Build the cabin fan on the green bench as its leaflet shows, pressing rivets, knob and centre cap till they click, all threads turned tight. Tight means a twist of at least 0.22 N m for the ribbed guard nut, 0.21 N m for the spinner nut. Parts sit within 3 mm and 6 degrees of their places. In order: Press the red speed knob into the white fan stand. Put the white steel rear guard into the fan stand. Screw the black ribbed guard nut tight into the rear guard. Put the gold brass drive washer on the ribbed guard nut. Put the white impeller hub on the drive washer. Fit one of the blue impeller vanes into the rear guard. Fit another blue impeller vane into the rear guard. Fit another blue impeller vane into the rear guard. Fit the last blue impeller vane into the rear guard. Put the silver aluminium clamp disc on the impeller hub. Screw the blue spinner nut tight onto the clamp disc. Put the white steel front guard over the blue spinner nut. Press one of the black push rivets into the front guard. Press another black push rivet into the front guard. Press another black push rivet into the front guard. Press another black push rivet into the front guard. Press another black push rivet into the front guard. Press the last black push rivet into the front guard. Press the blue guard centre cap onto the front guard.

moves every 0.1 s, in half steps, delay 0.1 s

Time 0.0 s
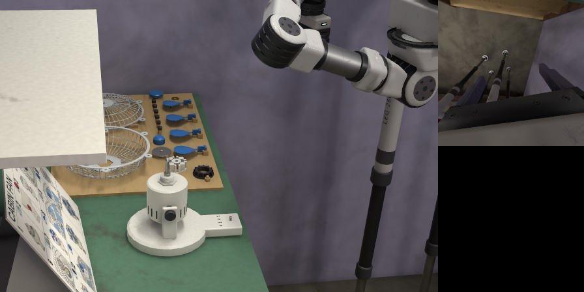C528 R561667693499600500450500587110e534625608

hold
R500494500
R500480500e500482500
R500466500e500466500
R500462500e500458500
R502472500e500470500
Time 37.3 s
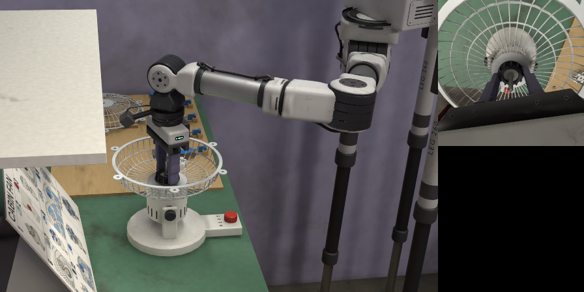C528 R478694585500600499472501596049e565640562

R498502500504624500500
R498502502504624500500e502516498
R498502502504624500500
R498502502504624498500e498510500
R498502502504624498500e500504500
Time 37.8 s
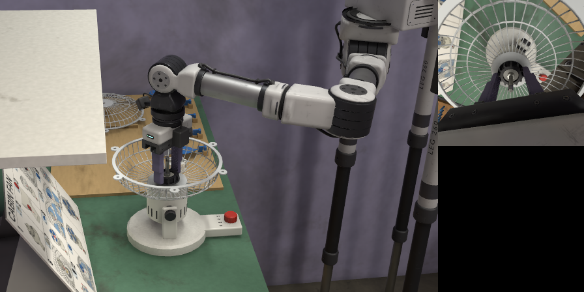C528 R478694585499600499574502568049e565643562

R500502502504624498500
R500502502504624498500e494506502
R500502502502624498500
R500502502502624498500e492508502
R500502502500624498500
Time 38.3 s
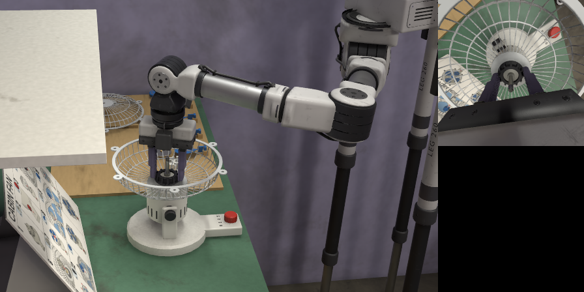C528 R478694585499600500593501464049e565645562

R500502502500624498500e494502502
R500502502500624498500
R500502502500622498500e494498502
R500502502500614500500
R500502502500574500500
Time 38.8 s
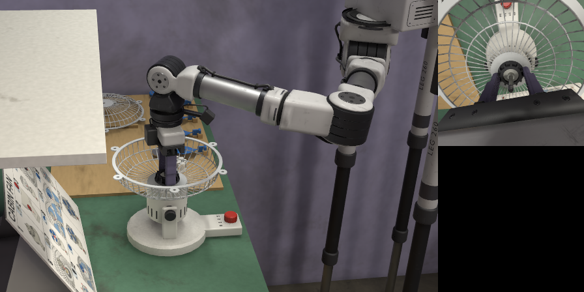C528 R478694585500600500510500400049e565646562

R500502500500530498500
hold
hold
R500502502500500500512
hold
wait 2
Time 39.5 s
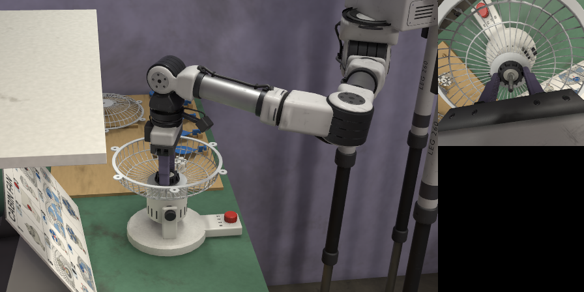C528 R478694585500600500487500401049e565647562

hold
hold
R500500498500492500500
R500500498500450500500e500496500
R500500500500406500500
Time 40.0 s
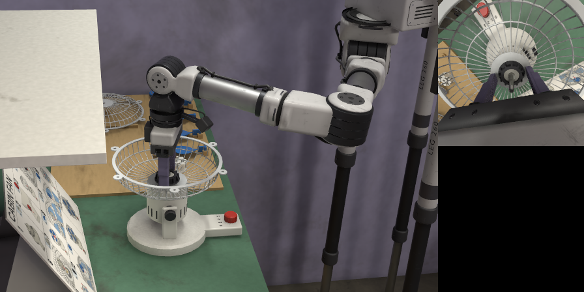C528 R478695585500600500492500400061e565646562

R500498500500382500500
R500500500500378500500
R500500500498376498500
R500500500498376498500
R500500500498378500500
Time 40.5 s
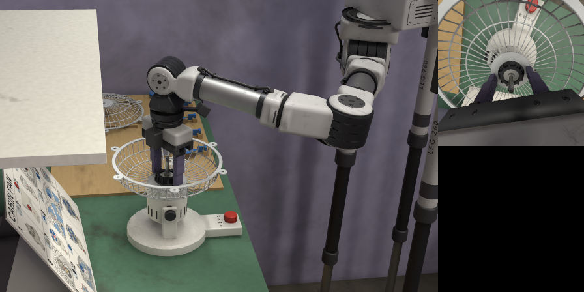C528 R478694585500600500576500435061e565648562

R500500500500378500500
R500500500500378500500
R500500500500376500500
R500500500498376498500
R500500500498376498500
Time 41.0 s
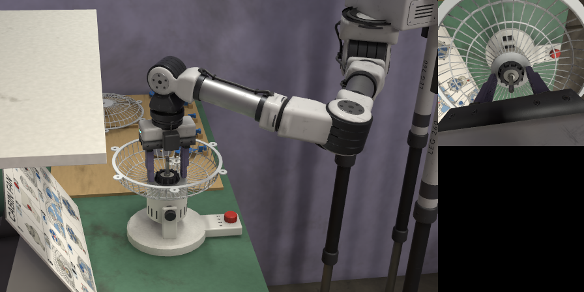C528 R478694585499600501587500550061e564652562

R498500500498378500500
R500500500500378500500
R500500500500378500500
R500500500500376500500
R500500500498376500500
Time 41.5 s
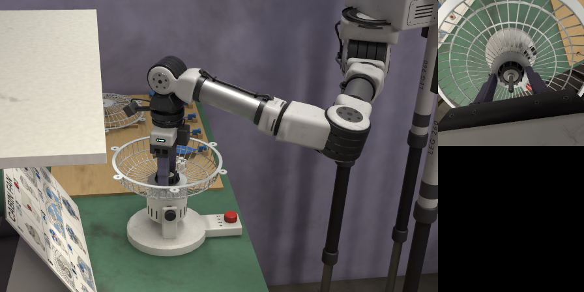C528 R478694585499600500506500600061e564655562

R500500500498378498500
R500500502500378498500e510400495
R500502500500376500500e516352495
R504496494498376500500
R502502500500378500500e506476502
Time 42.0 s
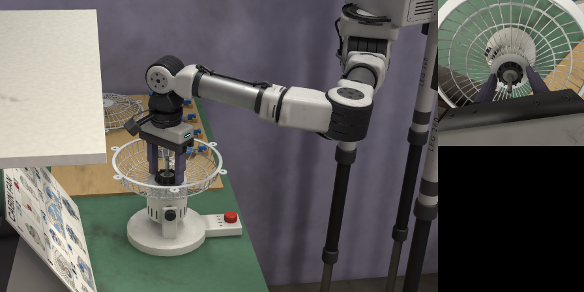C528 R478695585500600499408500540061e565639562

R498498498500378500500
R500500500500376500500e502484502
R500498500500376500500
R500500500498384500476e502482502
R500500500498426500500
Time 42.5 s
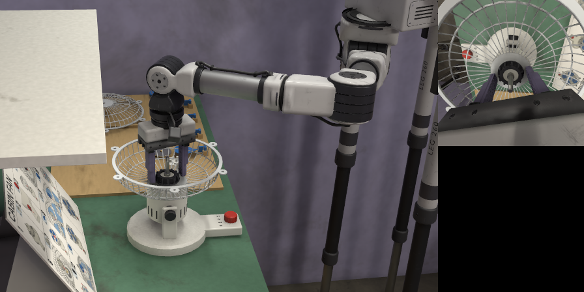C528 R478694585500600500417500445061e565636563

R500500500500472500500
hold
hold
hold
R500500500500508500500
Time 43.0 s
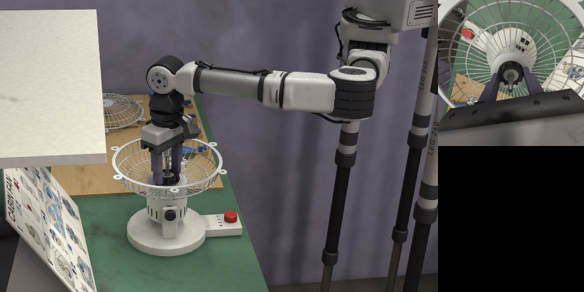C528 R478694585501600500439500421049e565634563

R500500500500550500500
R500500500502594500500e500512498
R500502500502618500500
R500502500502622500500e502512498
R500502500502622500500
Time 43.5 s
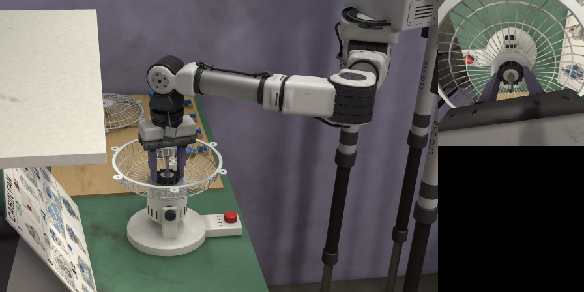C528 R478694585500600499403500475049e565636563

R500502500502622500500e502512498
R498502500502624500500
R498502500502624500500e502512498
R498502500502624500500
R498502500502624500500e502512498
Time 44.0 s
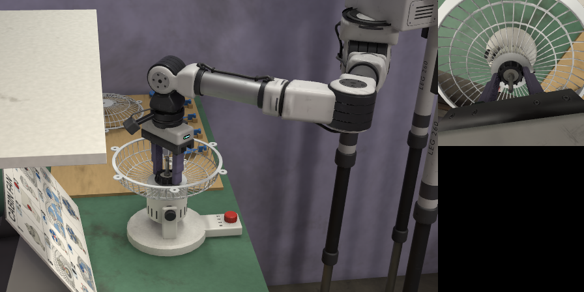C528 R478694585500600499443501582049e565640562

R498502500502622500500
R498502500502622500500e498510500
R498502500504624500500
R498502502504624500500e500508500
R498502502504622500500
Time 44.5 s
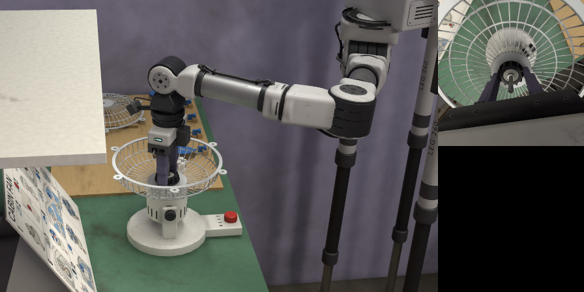C528 R478695585499600499539501592049e565642562

R498502502504622498500e498508500
R498502502504624498500
R500502502502624498500e498508500
R500502502502624498500
R500502502502624498500e494504502
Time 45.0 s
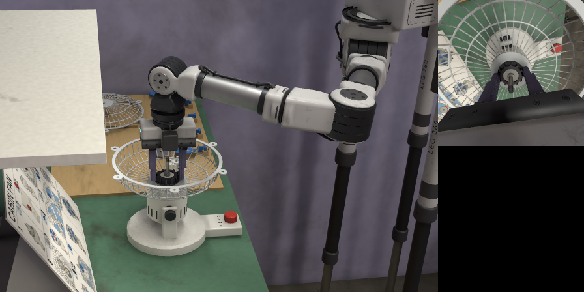C528 R478695585499600500600501507049e566645562

R500502502502624498500
R500502502502622498500e494502502
R500502502500622498500
R500502502500624498500e494502502
R500502502500624498500
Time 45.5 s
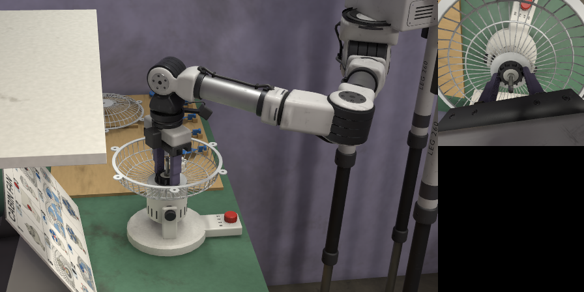C528 R478695585500600500551500414049e565646562

R500502502500616500500e500502500
R500502502500574500500
hold
R500502500500506500500
hold
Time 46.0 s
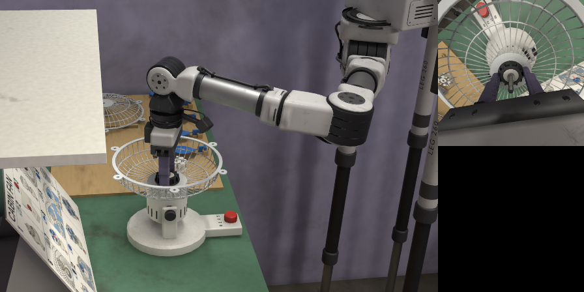C528 R478695585500600500487500401049e565646562

hold
R500502502500498500512
hold
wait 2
R500500500
hold
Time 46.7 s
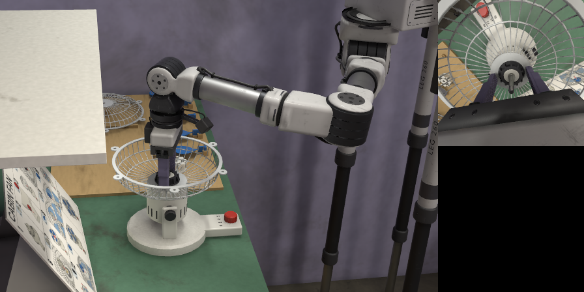C528 R478695585500600500487500401061e565647562

R500498500500492500500
R500500500500454500500
R500500500500410500500
R500500500500388498500
R500500500500384498500
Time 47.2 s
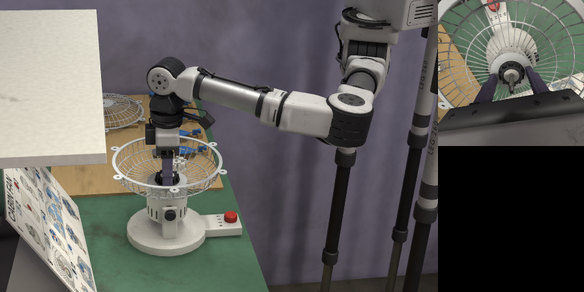C528 R478695585500600500519500402061e565647562

R500500500498384500500
R500500500498384500500
R500500500498384500500
R500500500500384500500
R500500500500384500500
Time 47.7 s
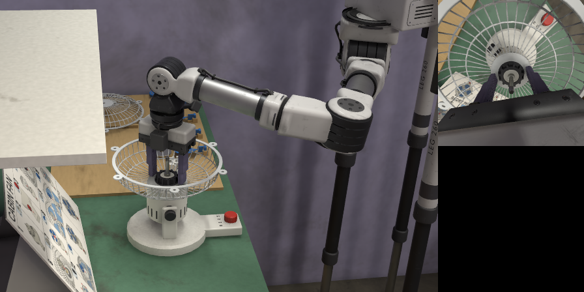C528 R478695585500600500597500477061e565651562

R500500500500392498476
R500500500500430498500
R498500500500472500500
hold
R500500500
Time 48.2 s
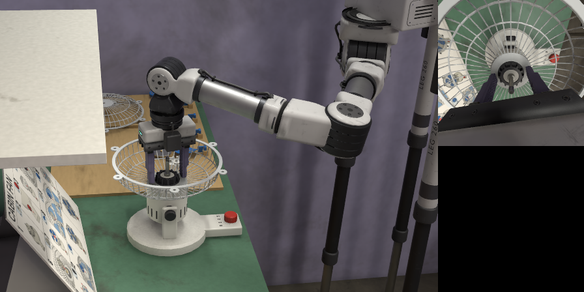C528 R478695585500600501592500539050e564652562

hold
R500500500500508500500
R500500500500550500500
R500500500500594500500
R500500500500618500500
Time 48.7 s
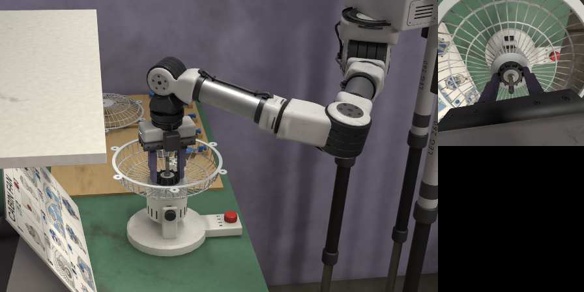C528 R478695585500600501599500516049e564653562

R500500500500622502500
R500500500502624502500
R498500500502618500500
R498500500502590500500
R498500500502558500500
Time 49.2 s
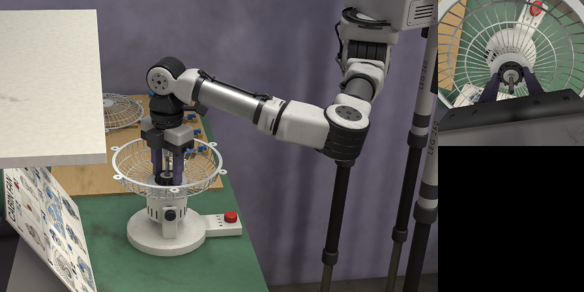C528 R478695585501600499562499422049e563654563

R498500500502542500500
R498500500502538500500
R498500500502538500500
R498500500502536500500
R498500500502522500500
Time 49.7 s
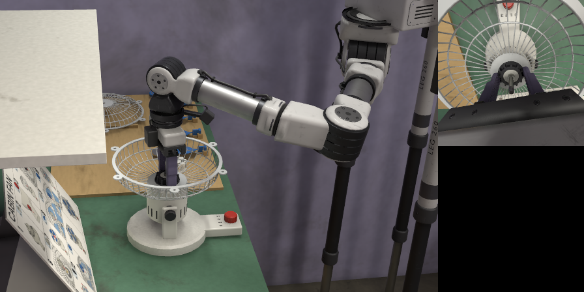C528 R478695585501600499528499404049e563654563

Re512432495
Re512432495
Re512432495
Re512432495
Re512432495
R498500500502502502500
R498500500502510502500
R498500500502516500500
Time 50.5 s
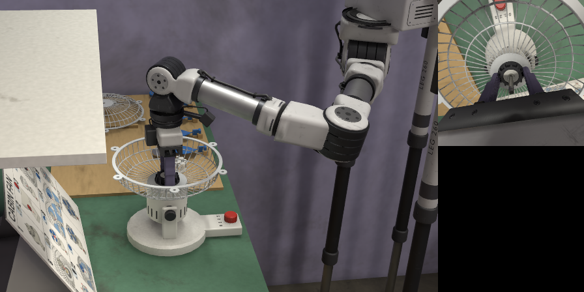C528 R478695585501600499520499402049e563654563

R498500502502512500500
Re512432495
R500500500500498500500
hold
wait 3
R498502500502500500500e504492498
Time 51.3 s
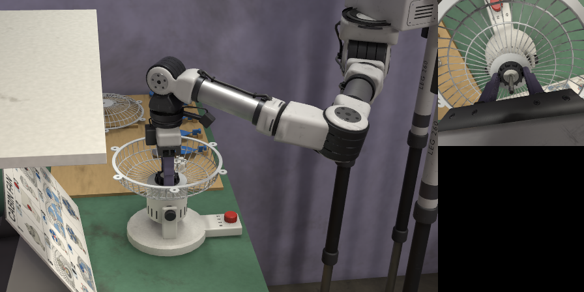C528 R478695585501600499515499401049e563654563

R498502502504502502500e504490498
Re504492498
hold
hold
hold
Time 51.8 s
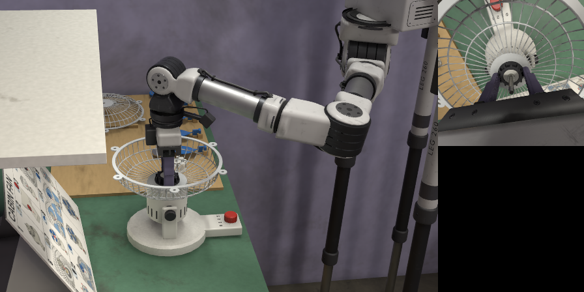C528 R478695585501600499515499401049e564652562

R498502502504512502500
R498502502504518502500
R498502502504516500500
R500500500500496500500
hold
hold
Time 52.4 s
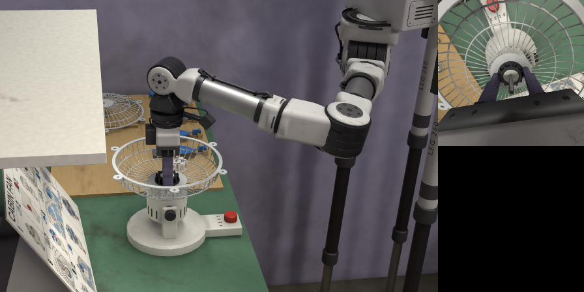C528 R478695585500600499510499400049e564652562

hold
hold
R498502500500498500500
R498502502502500500500
hold
hold
hold
R498502502502502500512
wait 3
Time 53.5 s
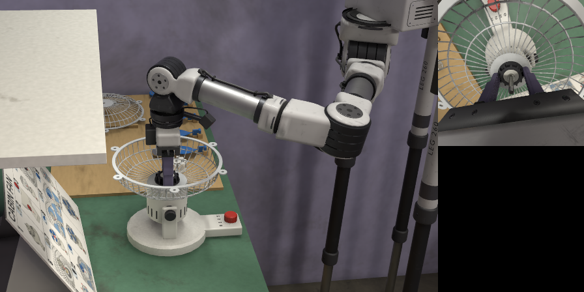C528 R478695585500600499511499401060e564653562

hold
hold
R500500498500484500500
R500500498500456500500
R500500500500436500500e500500500
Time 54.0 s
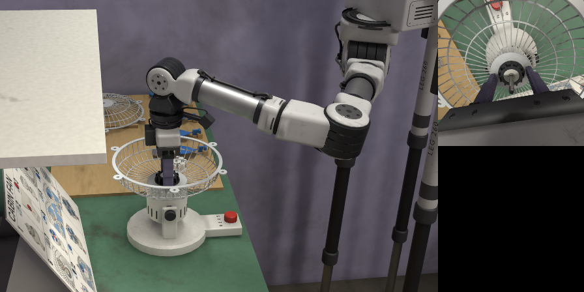C528 R478695585500600500524500403061e564653562

R500500500500428500500
R500500500498442500476
hold
R500500502500494500500
R500500500
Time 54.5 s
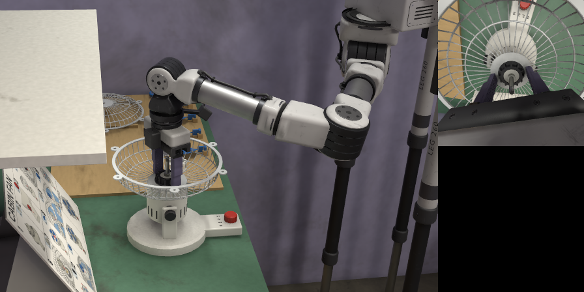C528 R478695585500600499559499419053e564654562

hold
hold
R498500502500504500500
R498500502500508500500
R500500500500510500500
R500500502500512500500
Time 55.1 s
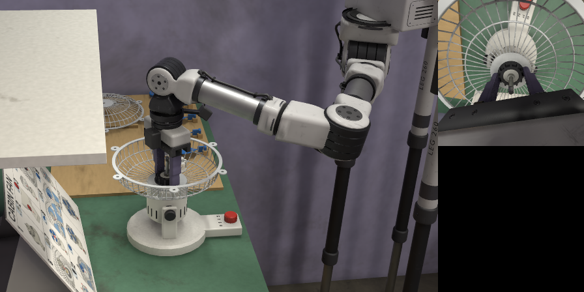C528 R478695585500600500557500418049e564654562

R500500500500498500500
hold
hold
hold
hold
R498500502500500500500e498490500
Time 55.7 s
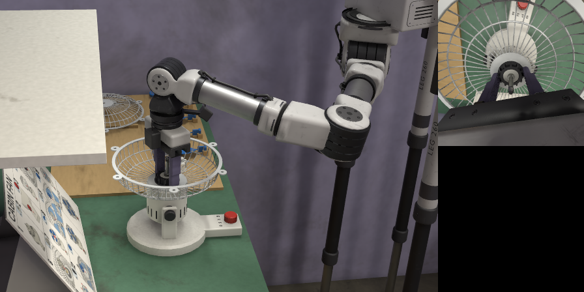C528 R478695585500600500556500417049e564654562

Re498484500
R500500502500502500500
hold
hold
R500500502500514498500
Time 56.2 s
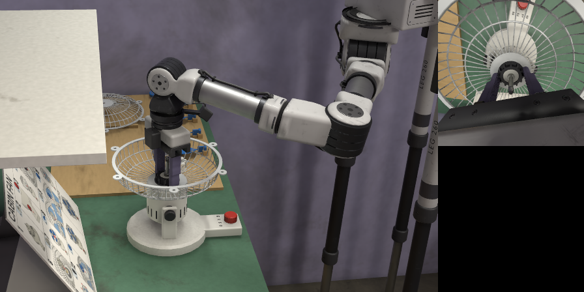C528 R478695585500600500556500417049e564652562

R500500502500522500500
R500500500500500500500
hold
hold
hold
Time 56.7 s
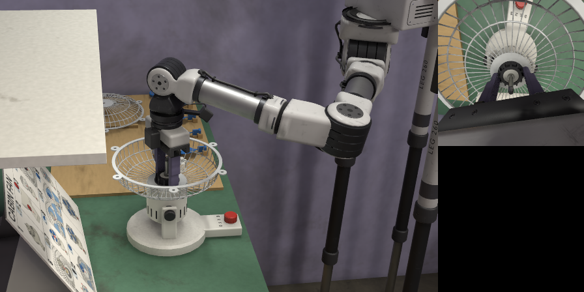C528 R478695585500600500553500415049e564652562

hold
hold
R500500502500498500500
R500500502500500500500
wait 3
R500500502500514498500
R500500502500526498500
R500500502500536500500
R500500500500492500500
hold
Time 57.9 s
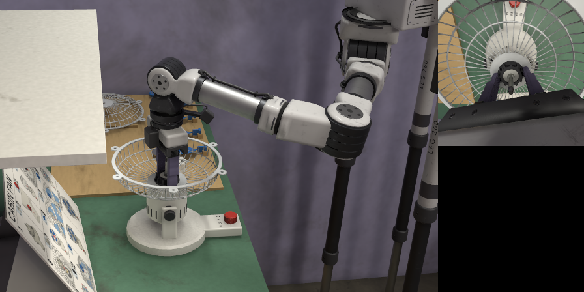C528 R478695585499600500543500410049e564653562

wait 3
R500500502500496500500
R502500502
R502500502500498498500
hold
hold
R502500502500510500500
R502500502500524500500e498492500
R502500502500536498500
R500500500500492500500
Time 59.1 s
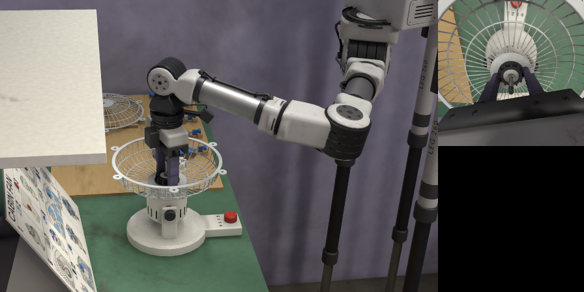C528 R478695585500600500544500410049e564653562

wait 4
R500500500500500500500
R500500500500502498500
R500500502500504498500
hold
hold
hold
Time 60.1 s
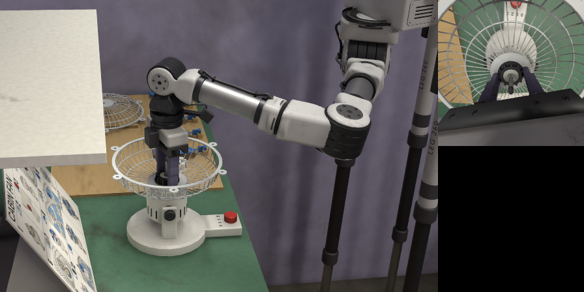C528 R478695585500600500546500411048e564653562

hold
R500500500500504500512
hold
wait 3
R500500500
R500490500
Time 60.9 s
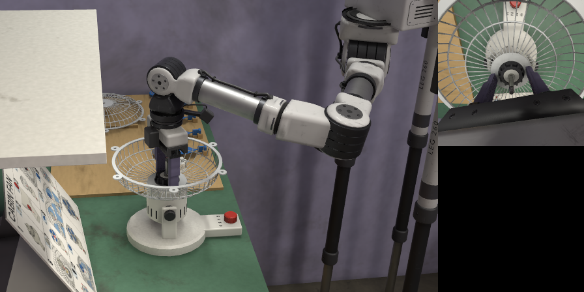C528 R478695585500600500544500410060e564653562

R500474500e502464498
R500450498
R500426498e496438502
R498418502502498500500e496420506
R500426508e496424508
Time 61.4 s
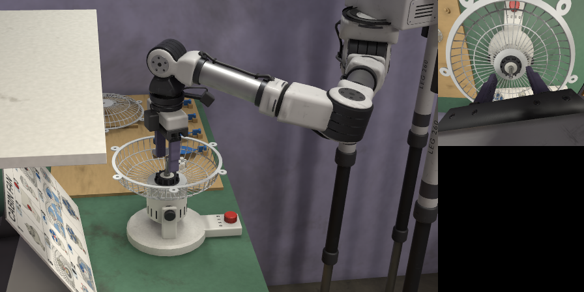C528 R478683585500600500544500410060e564644562

R500448530500492498497e488454509
R497476564500484498497e475478511
R495494596502476498500e463486514
R496498620502470496500e455488518
R495500632502468496500e445488523
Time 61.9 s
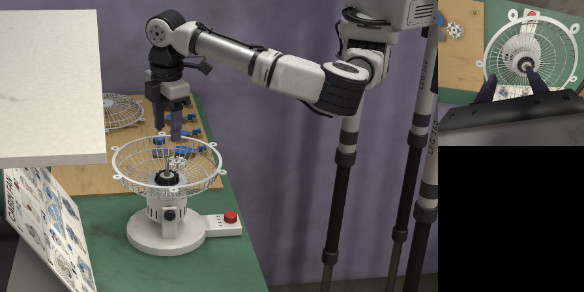C528 R478674600501600501556500417058e560633565

R495506636504466496497e438488529
R495514634504466496496e436490533
R495522632504466496500e432498537
R493530632504468498500e432498541
R493536632504468498500e430502546
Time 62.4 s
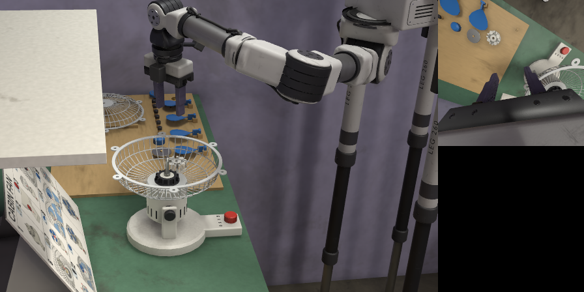C528 R476679639504600505580500440053e540630575

R495538630504468498496e429506550
R495540630504468498500e429512554
R495540628504468498500e429512562
R495540628504468498500e433510567
R493540628504466498496e434508575
